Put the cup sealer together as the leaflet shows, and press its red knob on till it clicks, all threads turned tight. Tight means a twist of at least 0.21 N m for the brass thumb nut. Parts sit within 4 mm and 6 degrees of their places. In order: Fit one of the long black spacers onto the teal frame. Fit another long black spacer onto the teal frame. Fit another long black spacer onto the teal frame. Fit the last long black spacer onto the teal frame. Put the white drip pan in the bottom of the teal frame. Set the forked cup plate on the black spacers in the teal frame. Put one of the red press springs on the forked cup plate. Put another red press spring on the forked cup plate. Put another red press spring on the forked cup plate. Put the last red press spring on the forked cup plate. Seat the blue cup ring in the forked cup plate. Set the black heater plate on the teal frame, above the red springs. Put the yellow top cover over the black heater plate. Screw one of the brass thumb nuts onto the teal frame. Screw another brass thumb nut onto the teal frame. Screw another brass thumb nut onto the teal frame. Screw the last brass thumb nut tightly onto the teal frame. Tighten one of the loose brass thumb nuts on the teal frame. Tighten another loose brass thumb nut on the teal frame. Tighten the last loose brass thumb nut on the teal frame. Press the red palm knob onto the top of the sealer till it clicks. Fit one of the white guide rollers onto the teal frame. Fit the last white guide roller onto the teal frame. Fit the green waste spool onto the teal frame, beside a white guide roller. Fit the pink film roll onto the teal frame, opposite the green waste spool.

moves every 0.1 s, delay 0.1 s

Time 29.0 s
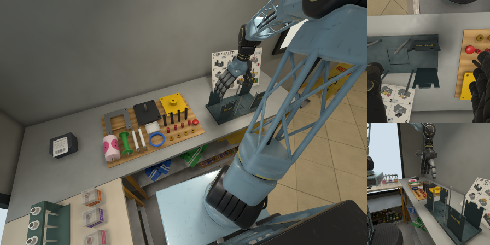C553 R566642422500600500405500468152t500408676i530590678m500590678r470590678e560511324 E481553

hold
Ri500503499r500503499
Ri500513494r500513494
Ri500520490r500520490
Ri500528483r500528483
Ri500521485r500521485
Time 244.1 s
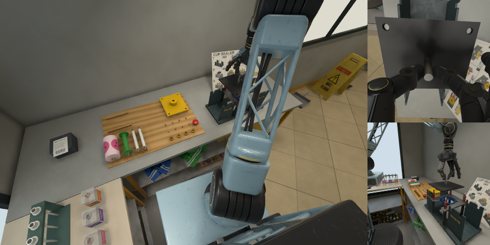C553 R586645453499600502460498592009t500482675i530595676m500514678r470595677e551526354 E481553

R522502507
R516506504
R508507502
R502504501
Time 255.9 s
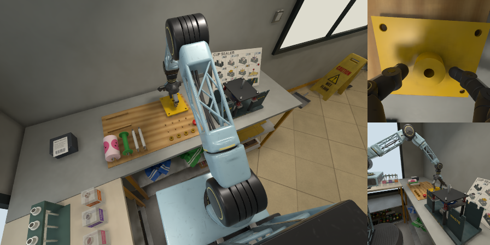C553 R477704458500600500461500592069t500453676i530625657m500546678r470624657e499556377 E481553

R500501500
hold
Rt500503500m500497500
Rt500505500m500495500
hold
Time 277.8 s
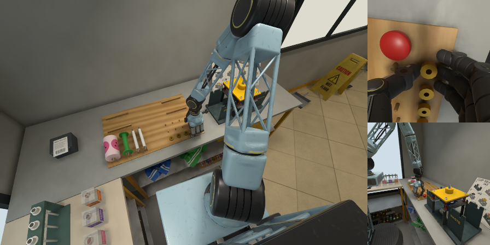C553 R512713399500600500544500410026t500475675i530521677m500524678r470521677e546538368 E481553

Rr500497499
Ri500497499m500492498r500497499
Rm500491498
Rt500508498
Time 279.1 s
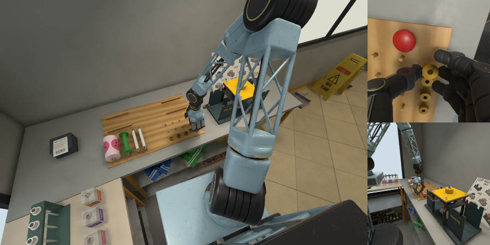C553 R514697400500600500543500410024t500478675i530517676m500526679r470517676e553529357 E481553

R524462525500507500500
R530470530499508500500
R532476533499509500500
R533477534499509500500
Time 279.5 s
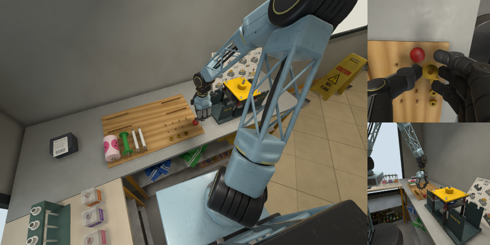C553 R525683411500600500533500405024t500478675i530516676m500526679r470517676e563525349 E481553

R533477533500509500500
R532477533500509500500e527506496
R532477533500509500500e536512497
R534477533500509500500e531511498
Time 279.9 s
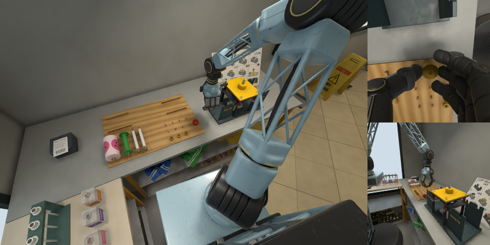C553 R538674425500600499520499402024t500478675i530516676m500526679r470516676e574528347 E481553

R534477533500509500500
R532476533500508500500
R532477533500509500500
R533477533500509500500
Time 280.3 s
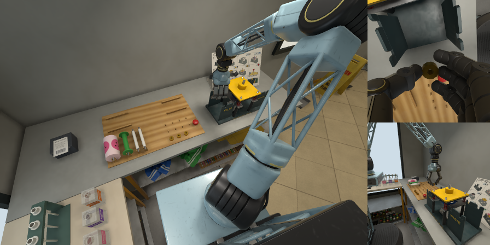C553 R552664438499600499508499400024t500478675i530516676m500526679r470516676e581531347 E481553

R532476532500509499500
R532476532500509499500
R532477533500509500500m500487496r500499500
R533477533500509500500
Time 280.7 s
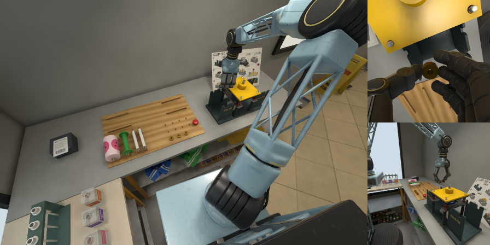C553 R565654452499600498495498400024t500478675i530516676m500526679r470516676e584535350 E481553

R533477533500509499500
R532477532501509499500
R532477533501508499500
R533477532500508500500
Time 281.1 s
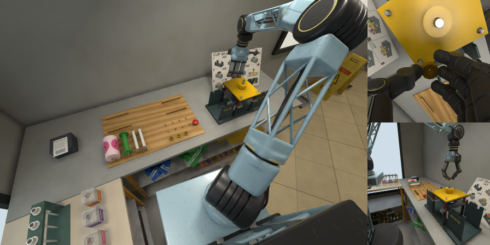C553 R579644465499600499482498402024t500478675i530516676m500526679r470516676e585541356 E481553

R533479533500509500500
R531485532500509499500
R527498528500508499500
R522512523500506499500
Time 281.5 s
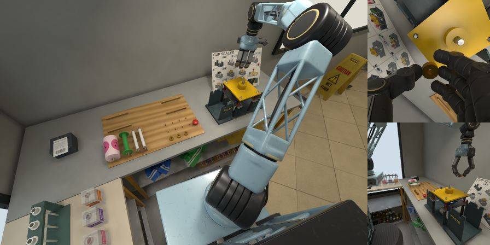C553 R591638478498600498471497404024t500478675i530516676m500526679r470516676e586551365 E481553

R516528516500504499500
R510537509501503499500
R504538504
R501531501
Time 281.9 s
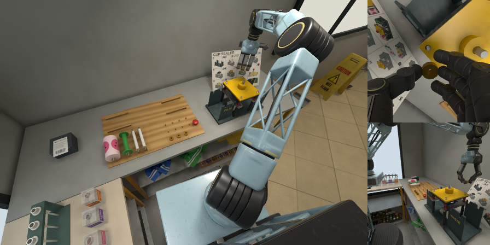C553 R596652483499600498466498406024t500478675i530516676m500525679r470516676e588560371 E481553

R499521500
R499513500
hold
R500501499
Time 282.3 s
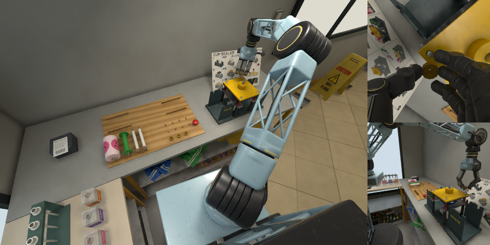C553 R596658483499600498466498406024t500478675i530516676m500525679r470516676e589562372 E481553

hold
hold
R506500498499500501500t500507498m500486495
R511502497
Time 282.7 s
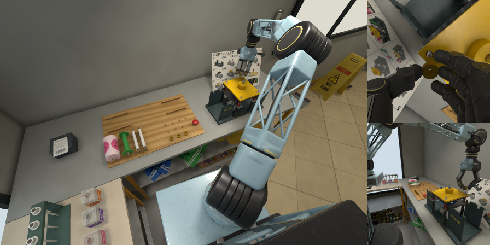C553 R597658482499600498466498406024t500478675i530516676m500525679r470516676e589562372 E481553

R512506496499500501500
R508506497
R504504499
hold
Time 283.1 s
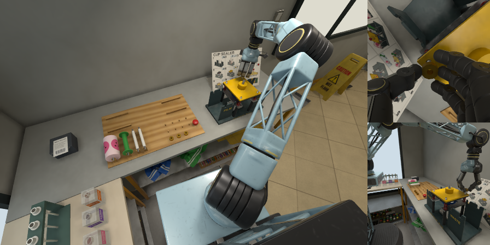C553 R601660481498600497466497406024t500477675i530516676m500525678r470516676e591564372 E481553

hold
hold
R499500499
R499502499
R500503499
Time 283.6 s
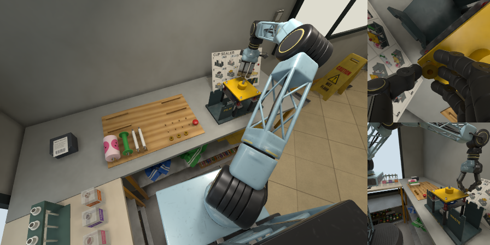C553 R601661481498600497466497406024t500477675i530516676m500525678r470516676e591564372 E481553

R500504500
R500504500
R500504500
R500503500
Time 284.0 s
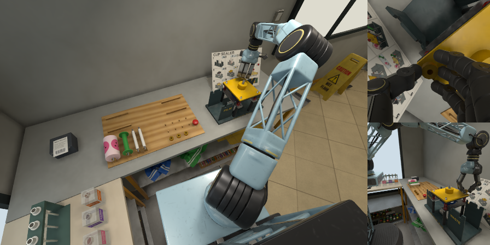C553 R601662481498600497466497406024t500477675i530516676m500525678r470516676e591564372 E481553

R500503500
R499503500
R499503499
R500503500
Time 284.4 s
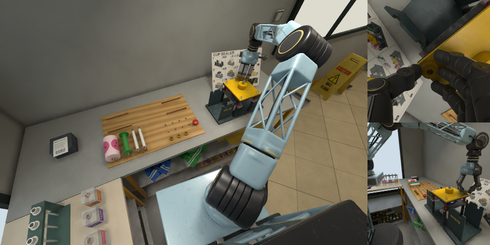C553 R601664481498600497466497406024t500477675i530516676m500525678r470516676e591565372 E481553

R500499500
hold
hold
hold
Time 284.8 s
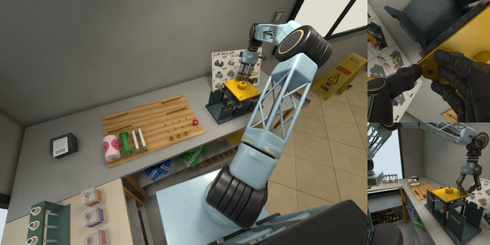C553 R601664481498600497466497406024t500477675i530516676m500525678r470516676e591565372 E481553

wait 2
R499500498501500499500
R499500497503502498500
R499500497503511498500
R500500498501523499500
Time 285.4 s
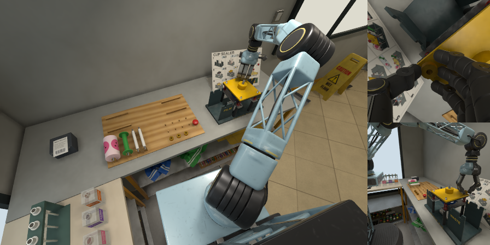C553 R601664481500600500461500408024t500476676i530516676m500523678r470516676e591562371 E481553

R500500499500535500500
R500500499500543500500
R500500499500547500500
R499500499499548500500
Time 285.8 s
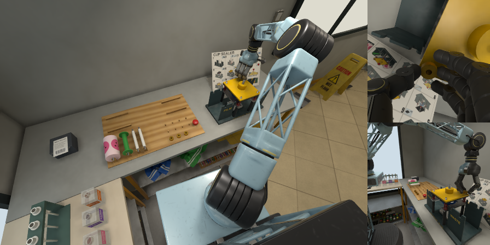C553 R601664481500600500418500443024t500476676i530516676m500523678r470516676e586559372 E481553

R500500499499549500500
R499500499500548499500
R499500499500548499500
R500500499500548500500
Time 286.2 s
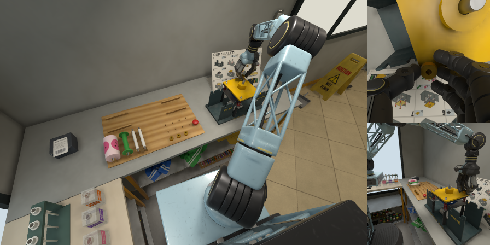C553 R601664481500600500400500507024t500475676i530516676m500523678r470516676e580557373 E481553

R499500499500548500500
R499500499500548500500
R499500499500548500500
R499500499500548500500
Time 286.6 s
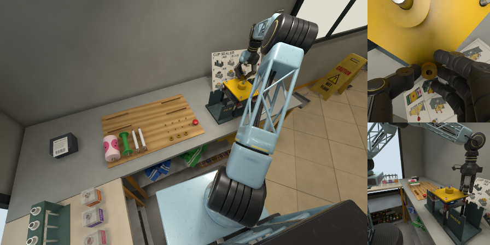C553 R601664481500600500427500568024t500476676i530516676m500523678r470516676e574556375 E481553

R499500499500548499500
R499500500499548499500
R499500500500548500500
R499500500500547500500
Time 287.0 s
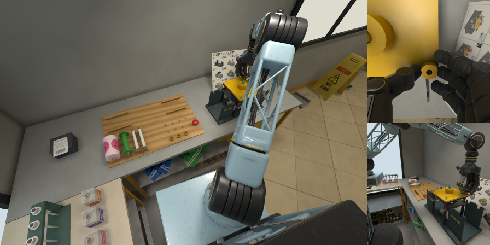C553 R601664481500600500486500599024t500476676i530516676m500523678r470516676e568556377 E481553

R500500499500547500500
R500500500500547500500
R500500500500548499500e488501504
R500500500500548499500
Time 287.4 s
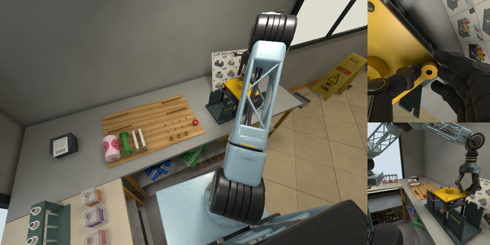C553 R601664481500600500551500586024t500476676i530516676m500523678r470516676e563556379 E481553

R500500500500547499500
R500500500500547500500
R500500500500547500500
R501499499500547500500
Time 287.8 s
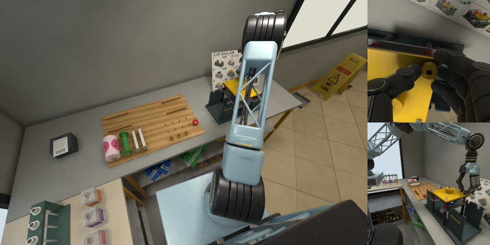C553 R601664481500600500594500535024t500476676i530516676m500523678r470516676e557557381 E481553

R501499499500547499500
R501500500500547499500
R501499499500547499500t500510497m500489497
R501499499500548499500
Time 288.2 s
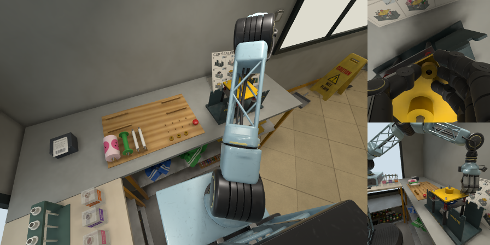C553 R601664481500600500595500469024t500476676i530516676m500523678r470516676e551558383 E481553

R501500499500548499500
R501500499500547499500
R501499499500547500500
R501499499500547500500
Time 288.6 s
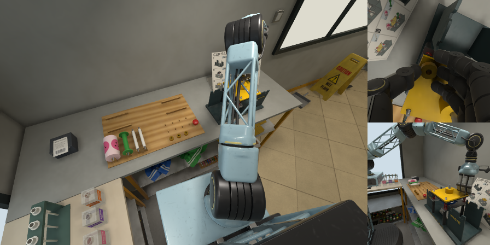C553 R600664481500600500554500416024t500476676i530516676m500523678r470516676e546560385 E481553

R501500499500548499500
R501500498500548499500
R501499498500547499500
R501499499500545500500i500499500m500490497
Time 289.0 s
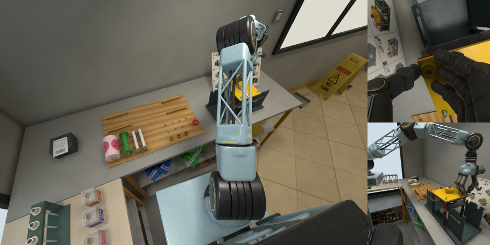C553 R601664481500600500490500401024t500476676i530516676m500523678r470516676e540563387 E481553

R501499499500537500500
R501500498500527500500
R501500498499520500500t500507498m500493498e481516508
R501500498499515500500t500502500m500498500e471528514
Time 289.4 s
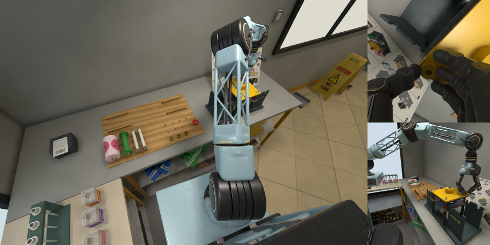C553 R601664481499600500449500414023t500476676i530515676m500522678r470516676e536567390 E481553

R499501499500512499500t500499500i500501500m500501500e464535516
R499499499500508499500i500502500m500501500r500501500e472530512
Rt500499500m500502500r500502500
Rt500499499i500502500
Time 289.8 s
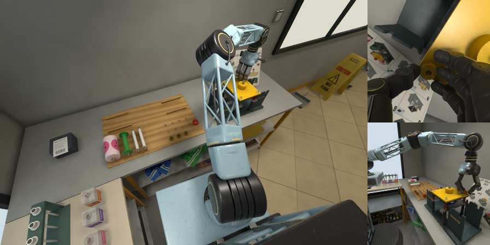C553 R601664480500600500438500421027t500473677i530517676m500524678r470516676e526578394 E481553

Rt500497499i500504500m500504500r500504500
Rt500494499i500509501m500506500r500509501
Ri500510502m500504500r500510502
Rt500497500
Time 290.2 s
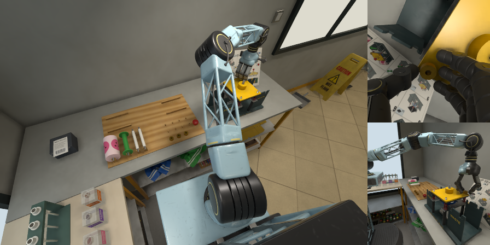C553 R601664480500600500439500421037t500469676i530524677m500529678r470524677e526578394 E481553

R500500500500498500500i500504501r500505501
R500500500500489500500t500501500i500502500
R500500500500478500500
R500499500500466501500i500501500e504494497
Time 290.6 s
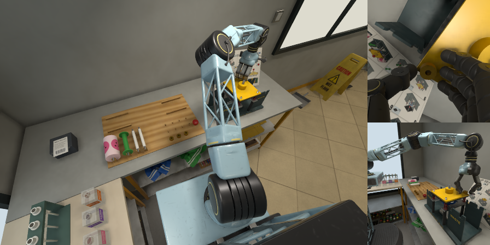C553 R601664481500600500451500413037t500469676i530528678m500529678r470529678e526577394 E481553

R500500500500458501500
R500500500500455501500
R499500500500455500500
R500499500500455500500e506491496
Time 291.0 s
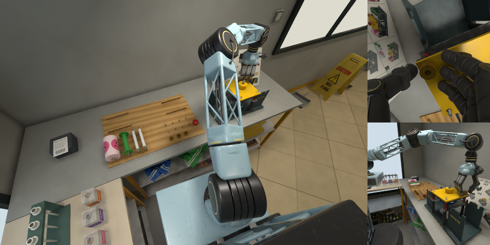C553 R601664481500600500511500401037t500469676i530528678m500529678r470529678e529573393 E481553

R500499500500455500500
R500500499500455500500
R499500500500455501500
R499499500500454501500e509492496
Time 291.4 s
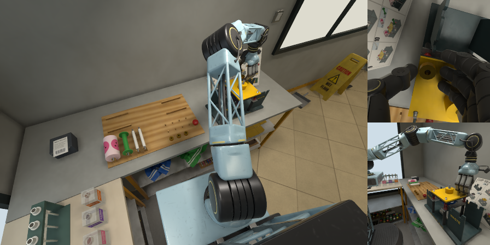C553 R600664481500600500569500427037t500469676i530528678m500529678r470529678e533569391 E481553

R501500500500454500500
R500500500500455500500
R499499500500455500500
R500500499499455501500
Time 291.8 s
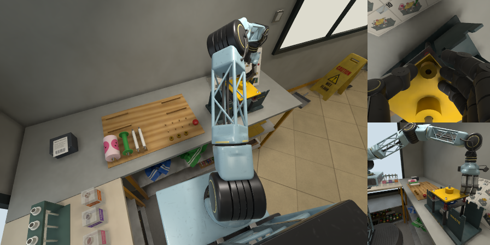C553 R601664481500600500599500484037t500469676i530528678m500529678r470529678e537566389 E481553

R500500500499454501500
R500499500500453501500e510493496
R500499500500453500500
R500500499500453500500
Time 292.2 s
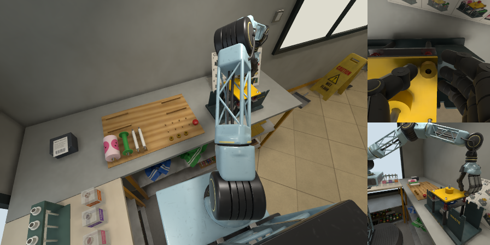C553 R601664481500600500587500549037t500469676i530528678m500529678r470529678e541563387 E481553

R500500500500453501500
R501499500500453501500
R499500500500452500500
R499501500500452500500
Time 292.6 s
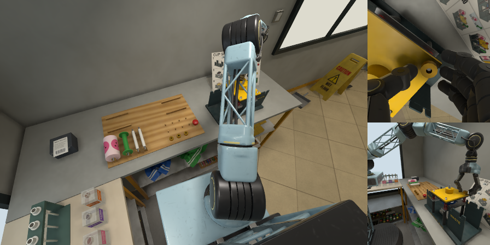C553 R601664481500600500537500593037t500469676i530528678m500529678r470529678e547560385 E481553

R500500500500453501500
R501499500500453501500e512497496
R500499500500453500500
R498500500500453500500
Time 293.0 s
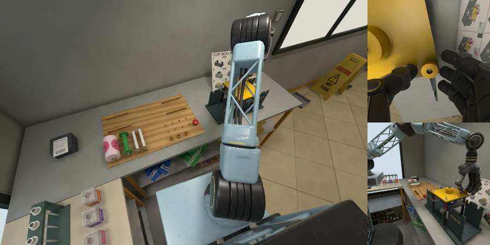C553 R600664481500600500471500596037t500469676i530528678m500529678r470529678e551558383 E481553

R500500499499453500500
R501500499499453501500
R500500500500453501500
R500499500500453501500
